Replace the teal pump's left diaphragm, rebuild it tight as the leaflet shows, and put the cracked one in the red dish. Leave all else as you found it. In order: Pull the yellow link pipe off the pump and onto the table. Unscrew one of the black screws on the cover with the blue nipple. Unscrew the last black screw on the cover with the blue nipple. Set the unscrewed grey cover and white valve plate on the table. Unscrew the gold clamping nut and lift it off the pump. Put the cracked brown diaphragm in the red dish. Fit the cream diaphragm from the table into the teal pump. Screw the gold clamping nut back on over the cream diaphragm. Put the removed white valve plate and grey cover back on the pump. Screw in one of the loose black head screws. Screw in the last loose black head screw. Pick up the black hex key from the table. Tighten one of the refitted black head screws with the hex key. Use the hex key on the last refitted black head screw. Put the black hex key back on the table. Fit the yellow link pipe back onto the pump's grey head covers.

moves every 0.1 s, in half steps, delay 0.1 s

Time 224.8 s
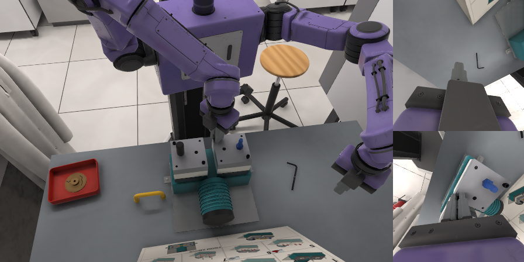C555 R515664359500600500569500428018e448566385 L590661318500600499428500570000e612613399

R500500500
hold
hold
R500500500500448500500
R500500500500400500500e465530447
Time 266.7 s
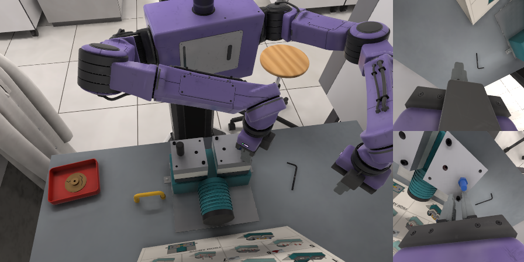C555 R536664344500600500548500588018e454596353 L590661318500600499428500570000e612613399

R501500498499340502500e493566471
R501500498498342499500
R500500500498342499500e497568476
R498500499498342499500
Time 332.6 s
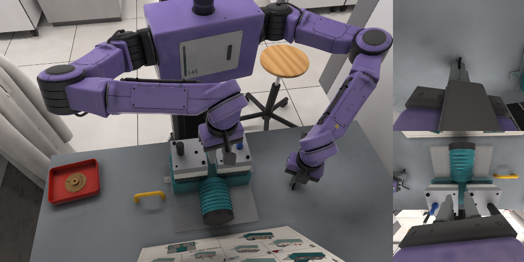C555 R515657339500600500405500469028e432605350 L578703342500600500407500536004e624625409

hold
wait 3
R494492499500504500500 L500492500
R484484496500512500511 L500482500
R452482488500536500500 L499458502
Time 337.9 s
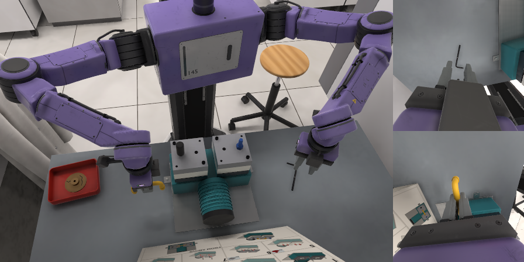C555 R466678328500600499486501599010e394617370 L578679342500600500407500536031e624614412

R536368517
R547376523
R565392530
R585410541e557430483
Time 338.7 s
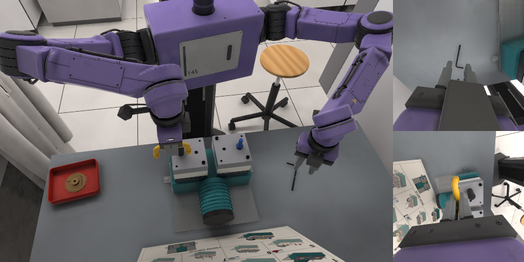C555 R488645338499600499486500599010e408596367 L579679342500600500407500536031e624614412

R608510553e581466475
R597542547e575486470
R574568535
R552576526
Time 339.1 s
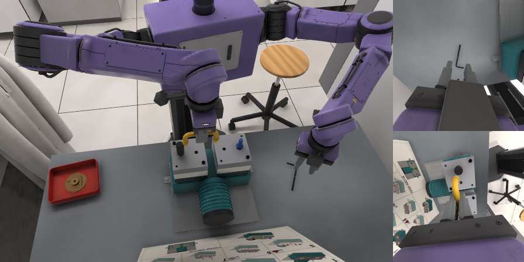C555 R505646347499600500486500599010e422588364 L579679342500600500407500536031e624614412

R529564513
R512544507
R504524502
hold
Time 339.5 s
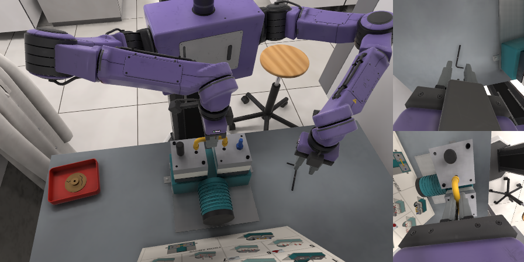C555 R510656349499600500486500599010e428590360 L579679342500600500407500536031e624614412

hold
hold
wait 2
R500504500
R500506500
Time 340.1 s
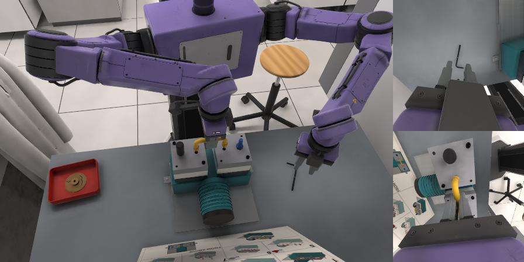C555 R510657349500600500486500599010e428590360 L579679342500600500407500536031e624614412

R500512500
R500514500
R500514500501502498500
R500514500
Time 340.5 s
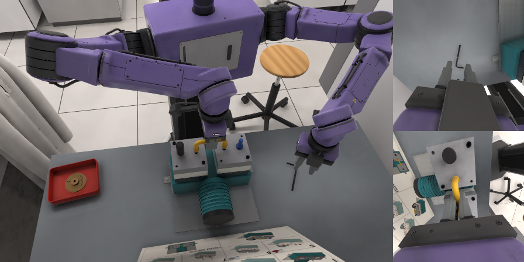C555 R510658349500600500486500599010e428591360 L579679342500600500407500536031e624614412

R500514500
R499516502500500500500
R499516502
R499514502
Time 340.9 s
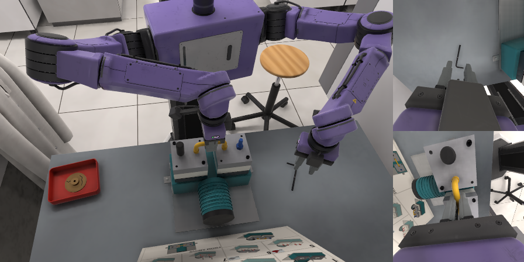C555 R510661349500600500487500599010e428592359 L579679342500600500407500536031e624614412

R500512500
hold
R500508500e499510493
R501500498500500500500
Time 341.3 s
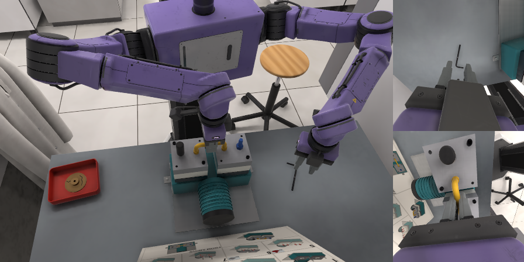C555 R510662349500600499487501599010e428592359 L579678342500600500407500536031e624614412

R500500500
hold
hold
hold
hold
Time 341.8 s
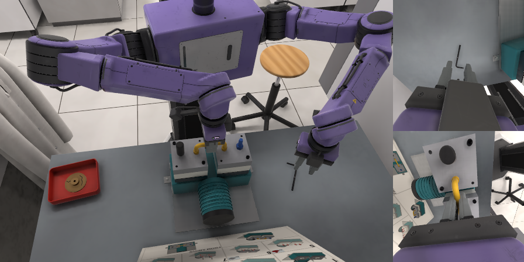C555 R510662349500600499487501599010e428592358 L579679342500600500407500536031e624614412

R500500500500500500529
R499500502503500499500
hold
hold
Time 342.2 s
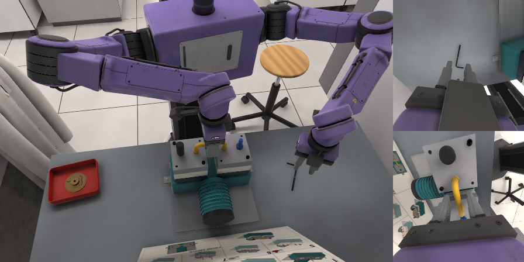C555 R510662349500600500487500599039e428592358 L579679342500600500407500536031e624614412

R500500500
R500494500
R500486500
R498472499
R495458497500500500526
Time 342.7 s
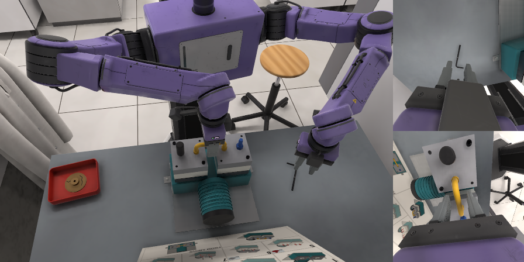C555 R510661349500600500487500599039e428592358 L579679342500600500407500536031e624614412

R477448488
R451444476
R423450461
R398460450
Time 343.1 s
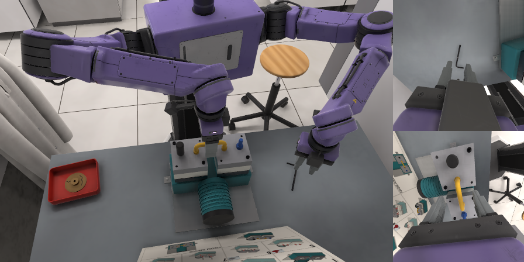C555 R507654347500600500487500599065e425590361 L579679342500600500407500536031e624614412

R382474441
R373486437499500502500e408548532
R368496436e412556532
R367504435e419560534
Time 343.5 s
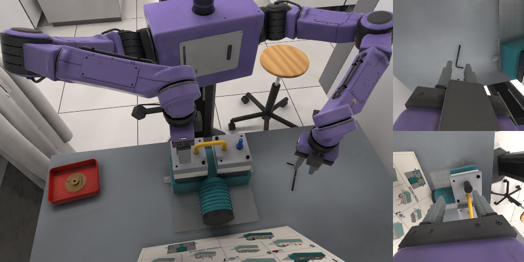C555 R490648339501600500487500599065e410594367 L579679342500600500407500536031e624614412

R368508436e427560534
R370510437e437560532
R387508444
R410508456
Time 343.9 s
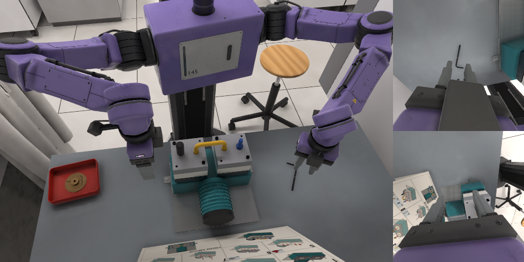C555 R469649328501600500487500599065e398604372 L579679342500600500407500536031e624614412

R441506471
R467504485
hold
hold
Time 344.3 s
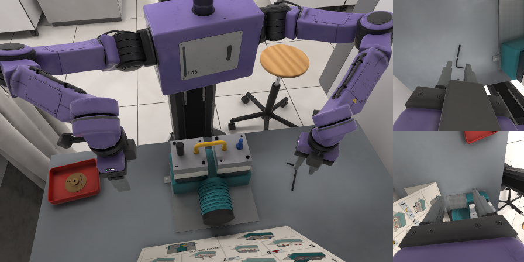C555 R457650322501600500487500599065e393610375 L579679342500600500407500536031e624614412

hold
hold
hold
hold
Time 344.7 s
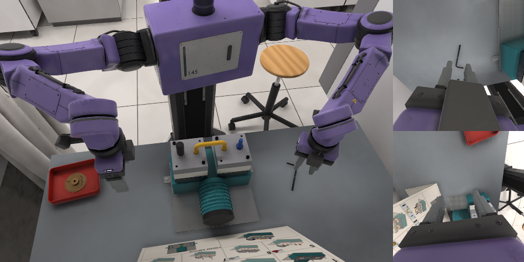C555 R456650322500600500487500599065e393610375 L579679342500600500407500536031e624614412

hold
hold
hold
hold
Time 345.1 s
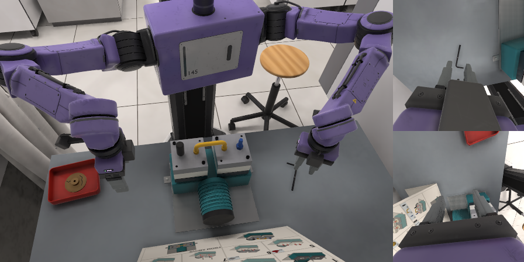C555 R456650322500600500487500599065e393610375 L579679342500600500407500536031e624614412

done
